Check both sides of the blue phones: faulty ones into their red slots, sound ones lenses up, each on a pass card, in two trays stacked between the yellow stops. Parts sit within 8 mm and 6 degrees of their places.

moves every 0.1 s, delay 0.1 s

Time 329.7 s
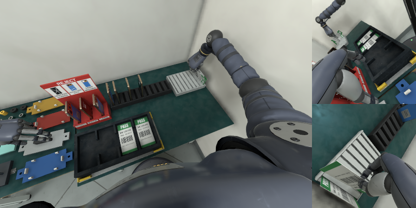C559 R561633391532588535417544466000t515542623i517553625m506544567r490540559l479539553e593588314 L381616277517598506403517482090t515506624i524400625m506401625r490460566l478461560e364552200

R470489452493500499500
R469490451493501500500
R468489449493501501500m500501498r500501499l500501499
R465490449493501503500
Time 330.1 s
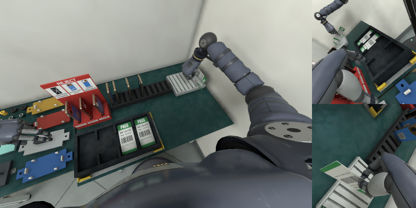C559 R549628369533590527417542462000t515542623i517553625m506544565r490541557l478541552e598590309 L381616277517598506403517482090t515506624i524400625m506401625r490460566l478461560e364552200

R462491451494501504500
R457495455494501504500m500501499r499501499l500501499
R453498459495501504500
R450500461496501505500
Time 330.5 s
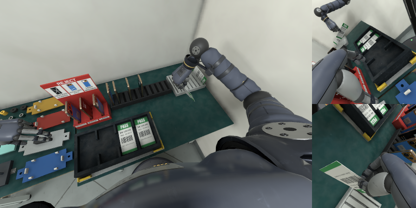C559 R531626349529594520415535460000t515542623i517553625m506545563r490542556l478542551e594596307 L381616277516598506403517482090t515506624i524400625m506401625r490460566l478461560e364552200

R450500462498501505500
R450500462499501505500
R449500463499502506500
R449501463500501506500
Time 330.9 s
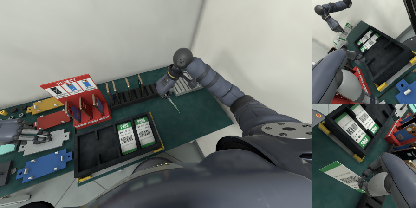C559 R509626333522596517412527461000t515542623i517553625m506545563r490542556l478542550e584603308 L381616277516598506403517482090t515506624i524400625m506401625r490460566l478461560e364552200

R450501462501501506500
R450501462502501507500
R450500462502501507500
R451500463502501507500
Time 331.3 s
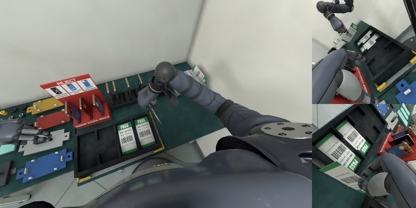C559 R487626316514597519409520463000t515542623i517553625m506545563r490542556l478542550e569610307 L381616277516598506403517482090t515506624i524400625m506401625r490460566l478461560e364552200

R452500464503500507500e462516490
R451501463503500507500
R450501461504500508500t502508497r500501500
R450501461504501507500e464503497
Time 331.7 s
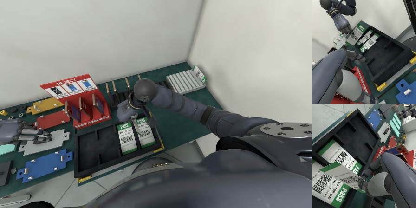C559 R465626300504597524407512464000t515542623i517553625m506545563r490542556l478542550e552617302 L381616277516598506403517482090t515506624i524400625m506401625r490460566l478461560e364552200

R453502463503501506500e464500497
R459504470502500505500
R467505476
R479504484
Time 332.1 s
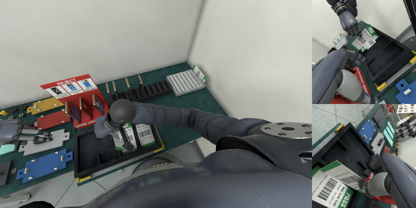C559 R447628287498596527407508465000t515542623i517553625m506545563r490543556l478542550e538617299 L381617277516598506403517482090t515506624i524400625m506401625r490460566l478461560e364552200

R489502491
R497501497500500501500
hold
hold
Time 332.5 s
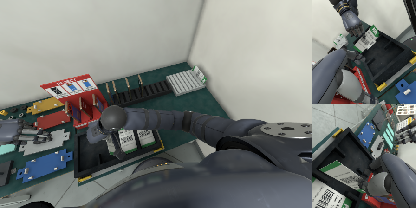C559 R444629285497596527406507465000t515542623i517553625m506545563r490543556l478542550e535617298 L381616277516598506403517482090t515506624i524400625m506401625r490460566l478461560e364552200

R500500500
R500501500
R501505501499503503500
R503510502498506506500
R505515502498507506500
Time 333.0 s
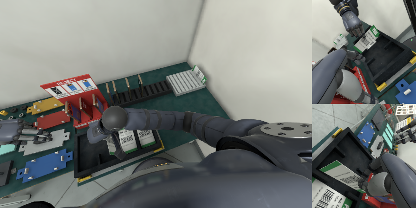C559 R445630285495596526405504468000t515542623i517553625m506545563r490543556l478542550e539619296 L381617277517598506403517482090t515506624i524400625m506401625r490460566l478461560e364552200

R506518503498506506500
R504517502
R503512501t502505498i501493497
Rt501502499i500498499
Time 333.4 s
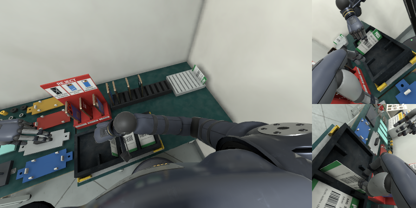C559 R446637286491597524403497475000t516542623i517553625m506545563r490543556l478542550e545622293 L381616277516598506403517482090t515506624i524400625m506401625r490460566l478461560e364552200

R499502500t500499500i500501500
R493504497t500498500i500502500
R486508494t500497500i500503500
R483509494t500496500i500504500
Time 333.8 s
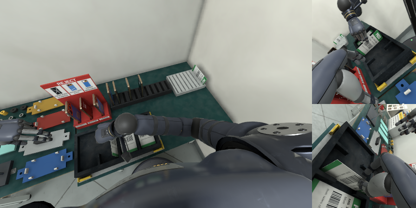C559 R444639285491597524403497474000t515540623i517555625m506545563r490543556l478542550e543622292 L381616277516598506403517482090t515506624i524400625m506401625r490460566l478461560e364552200

R483507494t500493501i499506501m500498504r500498503l501498504
R482503493t500493501m500499504r500498506l500499503
R482500493i499504501m500500506r500499504l501498506
R489498496t500497501i499502500m500500503r500500502l500499503
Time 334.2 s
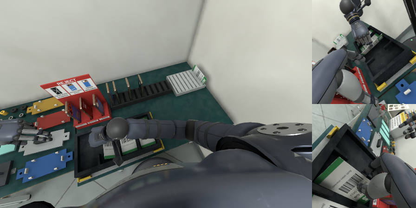C559 R437641282491597524403497474004t515534624i516561626m506544566r490541560l478541553e536622289 L381616277516598506403517482090t515506624i524400625m506401625r490460566l478461560e364552200

R496499498m500498505r500500502l501498503
Rt500499500m500498504l501499503
Rm500499504r500500502
R501499501r500500502
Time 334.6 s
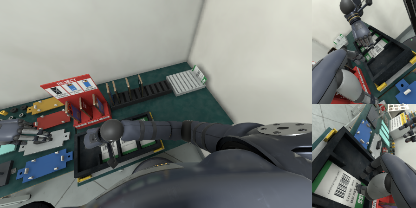C559 R435641281491597524403497474006t515531624i515563625m506542572r490541563l479539558e535622289 L381616277516598506403517482090t515506624i524400625m506401625r490460566l478461560e364552200

R502497501r500500502l500500501
R504495503i500499500m500501501r500499503
R511493509498500498500t500505499i500495499m500501500r500499501l500501500
R521492517496500496500t500502500i500498500m500501501r500500501l500501501
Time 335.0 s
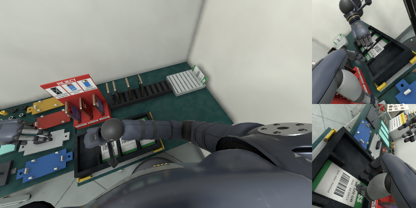C559 R436640282491597524403497474006t515531624i515562625m507543573r490540565l479539559e536622291 L381616277517598506403517482090t515506624i524400625m506401625r490460566l478461560e364552200

R534493528494499493500t500504499i500496499l500501500
R543495536493498492500t500498500i500501500l500500501
R549497540492498491500t500499500
R551499542492498490500
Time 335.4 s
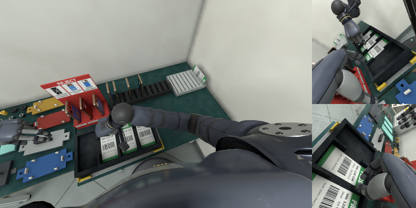C559 R451637295500599515404505473003t515534624i516559625m507544574r490541566l478539560e548618300 L381616277517598506403517482090t515506624i524400625m506401625r490460566l478461560e364552200

R551499542493498490500
R551499541494498491500t500500501e534486515
R549499539495498492500e531486512
R547500538496497492500e529485511
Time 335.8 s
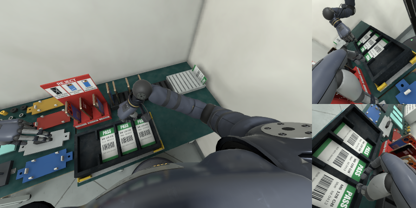C559 R474637312513599506406514469004t515533624i516560625m507544574r490541566l478539560e563612307 L381616277517598506403517482090t515506624i524400625m506401625r490460566l478461560e364552200

R548500539497497492500
R550500540498497493500
R551500540499497493500
R551499540501497494500
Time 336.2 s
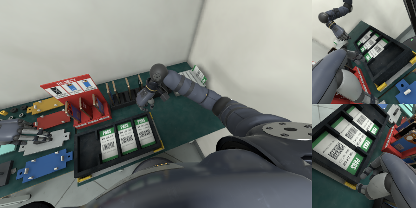C559 R495637329523597503409523464004t515533625i516560625m507544574r490541566l478539560e576604311 L381616277517598506403517482090t515506624i524400625m506401625r490460566l478461560e364552200

R550499538502498495500
R548500536502498495500
R548500537503497495500
R549500538505497495500
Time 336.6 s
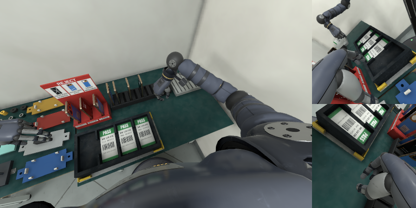C559 R516636345530595506413530461004t515533625i516560625m507544574r490541566l478539560e586597312 L381616277516598506403517482090t515506624i524400625m506401625r490460566l478461560e364552200

R550499538507497496500
R549500538508497496500
R546501537508498497500
R542502537508498497500
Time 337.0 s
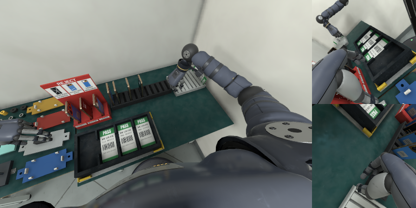C559 R537636362535592517416539461004t515533625i516560625m507544574r490541566l478539560e594591311 L381616277516598506403517482090t515506624i524400625m506401625r490460566l478461560e364552200

R540504539510498497500
R540506542511498497500
R541506543511498497500
R540506543511498497500
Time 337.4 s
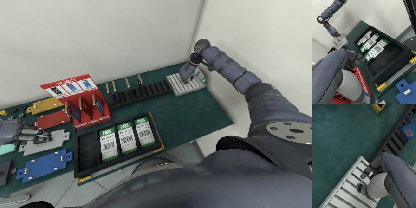C559 R555638380538587530419547465004t515533625i516560625m507544574r490541566l478539560e596587312 L381616277517598506403517482090t515506624i524400625m506401625r490460566l478461560e364552200

R540506543510498497500
R538506543508499498500
R533505538505499499500
R526504531
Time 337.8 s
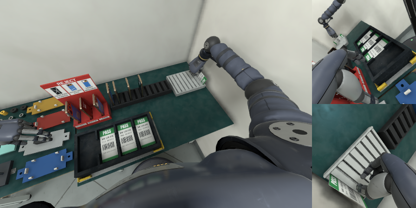C559 R572640399540582542421554470004t515533625i516560625m507544574r490541566l478539560e592584316 L381616277516598506403517482090t515506624i524400625m506401625r490460566l478461560e364552200

R517503521
R509501512501500500500
R504500505
hold
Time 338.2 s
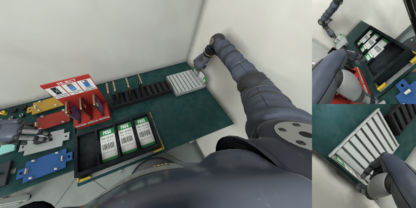C559 R579641407540581543422554470004t515533625i516560625m507544574r490541566l478539560e587582320 L381616277516598506403517482090t515506624i524400625m506401625r490460566l478461560e364552200

hold
hold
R499504501
R498509503
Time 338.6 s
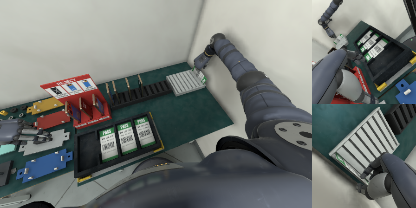C559 R579642407540581543422554470004t515533625i516560625m507544574r490541566l478539560e587582321 L381616277516598506403517482090t515506624i524400625m506401625r490460566l478461560e364552200

R497515504
R498518503t500505500i500498501
R499516501t500506500i500497501
R500510500t500506499i501496500
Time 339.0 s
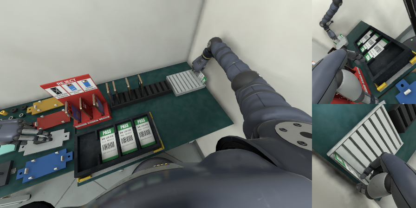C559 R578649409540581543422554470000t515536625i516559626m507544574r490541566l478539560e583583322 L381616277516598506403517482090t515506624i524400625m506401625r490460566l478461560e364552200

R500505500t500506500i501493500
Rt500502499i500497499
Rt500506498i500494498m500500499r500500499l501500499
Rt501510496i502491496m500500497r500500497l501500497
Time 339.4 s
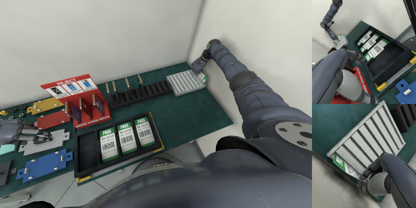C559 R578650409540581543422554470000t515539624i516556626m507544574r490541566l479539560e582584322 L381616277516598506403517482090t515506624i524400625m506401625r490460566l478461560e364552200

Rt501511496i502489496
Rm500500497r500500497l501500497
Rm500500497r500500497l501500497
Ri502489496m500500497
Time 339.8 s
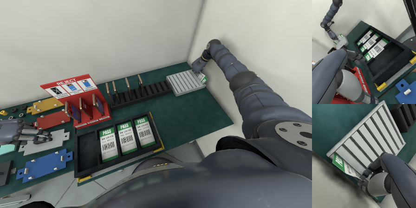C559 R578650409540581543422554470000t515542623i516555625m507544570r490540562l479539556e582584322 L381616277517598506403517482090t515506624i524400625m506401625r490460566l478461560e364552200

R501498500m500500497r500500497l500500498
R500495500m500500497r500501497l500500498
R499487499
R498478498m500500497r500501497l500501498
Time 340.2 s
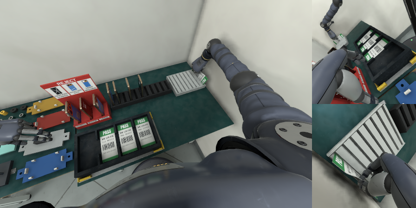C559 R578647409540581543422554470000t516542623i517554625m507544567r490541559l479539553e583583322 L381616277516598506403517482090t515506624i524400625m506401625r490460566l478461560e364552200

R494473493500500499500
R488473485499500499500m500500497r500501498
R480477474497500499500
R472482462495501499500m500501498r499501499l500501499
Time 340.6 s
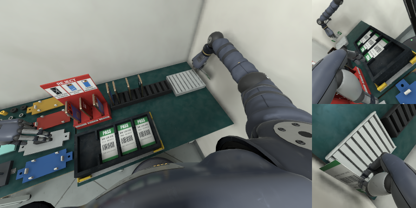C559 R573636402541581542422555469000t515543623i517553625m507544564r490542557l479540552e591583318 L381616277517598506403517482090t515506624i524400625m506401625r490460566l478461560e364552200

R466486454494501498500
R463488449494500498500
R463488448494500499500e513502489
R463489447494500501500
